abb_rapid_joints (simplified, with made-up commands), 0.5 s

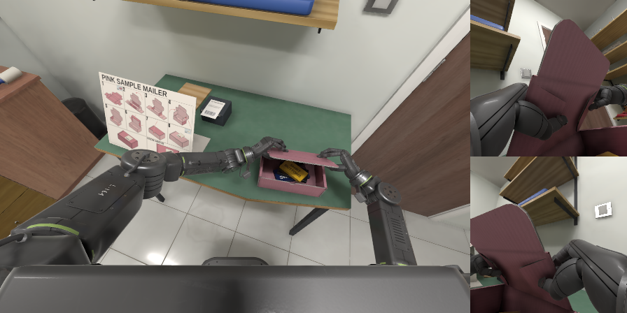R joints -10 24 17 89 123 -54 -62, 465 -295 918, 45 78 -44, 72 -2 70, 1, tips 13 29 103, 18 43 106, 3 42 104, -10 42 102, -23 40 92. L joints 57 6 -108 55 53 45 40, 499 -175 907, 1 -92 -40, -46 35 -81, 4, tips 29 -28 102, 19 -46 106, 4 -42 104, -10 -38 101, -24 -40 92. Torso joints 781. Base. Head 0 56. Camera 120 -2 1439, 56 0 -83, 0 -100 0
T_ROB_R: MoveAbsJ [-10.1,24.5,17.0,89.4,123.5,-53.7,-62.2], v10, fine, tool0;
T_ROB_R: g_MoveTo 1.1;
T_ROB_R: Set_thumb [13.4,28.8,102.8];
T_ROB_R: Set_index [17.6,42.5,105.6];
T_ROB_R: Set_middle [2.9,42.5,104.1];
T_ROB_R: Set_ring [-10.2,42.0,101.6];
T_ROB_R: Set_little [-23.3,40.2,91.8];
T_ROB_L: MoveAbsJ [57.1,6.0,-107.6,55.4,53.4,45.4,40.1], v10, fine, tool0;
T_ROB_L: g_MoveTo 3.5;
T_ROB_L: Set_thumb [29.4,-27.8,102.5];
T_ROB_L: Set_index [18.6,-45.8,106.5];
T_ROB_L: Set_middle [3.5,-42.1,103.6];
T_ROB_L: Set_ring [-10.1,-37.5,100.8];
T_ROB_L: Set_little [-23.5,-40.1,91.9];
Set_torso [780.8];
Set_base [0.0,0.0,0.0];
Set_head [0.1,56.2];

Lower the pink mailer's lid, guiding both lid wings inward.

T_ROB_R: MoveAbsJ [-10.0,24.3,16.6,89.2,123.2,-53.4,-62.0], v10, fine, tool0;
T_ROB_R: g_MoveTo 0.5;
T_ROB_R: Set_thumb [16.4,56.0,88.5];
T_ROB_R: Set_index [15.6,23.3,96.5];
T_ROB_R: Set_middle [3.9,34.6,100.1];
T_ROB_R: Set_ring [-9.7,38.5,100.0];
T_ROB_R: Set_little [-23.3,39.1,91.7];
T_ROB_L: MoveAbsJ [52.7,14.6,-99.7,70.9,62.1,33.5,29.6], v150, fine, tool0;
T_ROB_L: g_MoveTo 31.9;
T_ROB_L: Set_thumb [17.5,-11.9,103.6];
T_ROB_L: Set_index [18.5,-64.2,104.3];
T_ROB_L: Set_middle [2.6,-62.3,104.2];
T_ROB_L: Set_ring [-11.5,-60.8,101.5];
T_ROB_L: Set_little [-23.4,-61.6,91.8];
